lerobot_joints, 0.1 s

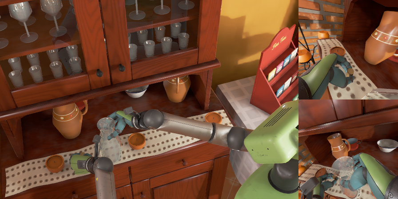R joints 54 0 -49 74 15 -57 91, 702 135 157, 26 71 -65, 94 -34 0, 49, tips 16 14 125, 21 75 125, 4 80 125, -13 78 122, -27 73 110. L joints 44 30 -46 76 7 -54 113, 753 246 31, 59 -40 -70, -57 -82 0, 18, tips 15 -30 124, 24 -62 125, 6 -62 125, -10 -40 60, -21 -39 54. Camera -146 556 1249, 57 -42 -71, -62 -78 -4
{"right_j1.pos": 54.2, "right_j2.pos": 0.4, "right_j3.pos": -49.0, "right_j4.pos": 74.3, "right_j5.pos": 15.2, "right_j6.pos": -57.5, "right_j7.pos": 91.2, "right_grip.pos": 51, "right_thumb_x.pos": 16.3, "right_thumb_y.pos": 13.8, "right_thumb_z.pos": 124.7, "right_index_x.pos": 20.7, "right_index_y.pos": 75.4, "right_index_z.pos": 125.1, "right_middle_x.pos": 4.4, "right_middle_y.pos": 80.0, "right_middle_z.pos": 125.4, "right_ring_x.pos": -13.1, "right_ring_y.pos": 77.6, "right_ring_z.pos": 121.8, "right_little_x.pos": -27.3, "right_little_y.pos": 72.7, "right_little_z.pos": 109.5, "left_j1.pos": 43.8, "left_j2.pos": 30.3, "left_j3.pos": -45.9, "left_j4.pos": 75.7, "left_j5.pos": 6.7, "left_j6.pos": -53.5, "left_j7.pos": 113.1, "left_grip.pos": 18, "left_thumb_x.pos": 15.5, "left_thumb_y.pos": -29.5, "left_thumb_z.pos": 124.1, "left_index_x.pos": 23.6, "left_index_y.pos": -62.3, "left_index_z.pos": 125.2, "left_middle_x.pos": 5.8, "left_middle_y.pos": -61.8, "left_middle_z.pos": 125.2, "left_ring_x.pos": -9.8, "left_ring_y.pos": -39.8, "left_ring_z.pos": 59.6, "left_little_x.pos": -21.2, "left_little_y.pos": -39.3, "left_little_z.pos": 54.2}

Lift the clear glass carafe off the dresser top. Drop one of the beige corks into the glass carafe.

{"right_j1.pos": 54.6, "right_j2.pos": 0.5, "right_j3.pos": -48.6, "right_j4.pos": 75.0, "right_j5.pos": 15.7, "right_j6.pos": -58.6, "right_j7.pos": 91.0, "right_grip.pos": 36, "right_thumb_x.pos": 18.1, "right_thumb_y.pos": 58.1, "right_thumb_z.pos": 109.6, "right_index_x.pos": 20.0, "right_index_y.pos": 51.7, "right_index_z.pos": 119.1, "right_middle_x.pos": 4.0, "right_middle_y.pos": 63.6, "right_middle_z.pos": 121.3, "right_ring_x.pos": -12.5, "right_ring_y.pos": 71.6, "right_ring_z.pos": 121.0, "right_little_x.pos": -27.2, "right_little_y.pos": 72.5, "right_little_z.pos": 109.5, "left_j1.pos": 44.2, "left_j2.pos": 30.7, "left_j3.pos": -45.7, "left_j4.pos": 76.9, "left_j5.pos": 7.8, "left_j6.pos": -54.4, "left_j7.pos": 112.2, "left_grip.pos": 3, "left_thumb_x.pos": 15.6, "left_thumb_y.pos": -42.4, "left_thumb_z.pos": 120.9, "left_index_x.pos": 23.3, "left_index_y.pos": -57.4, "left_index_z.pos": 123.3, "left_middle_x.pos": 5.5, "left_middle_y.pos": -54.3, "left_middle_z.pos": 122.4, "left_ring_x.pos": -9.8, "left_ring_y.pos": -40.8, "left_ring_z.pos": 57.3, "left_little_x.pos": -20.8, "left_little_y.pos": -39.3, "left_little_z.pos": 52.7}
